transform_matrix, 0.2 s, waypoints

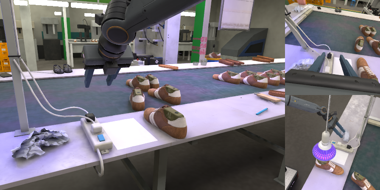R 755 284 198, 75 1 -66, 0 -100 0, 61. Camera 105 454 360, 85 -44 -30, -45 -89 3
matrix: 0.663 0.005 0.748 0.755 0.000 -1.000 0.006 0.284 0.748 -0.004 -0.663 0.198; gripper: 0.061

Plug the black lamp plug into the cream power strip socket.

done
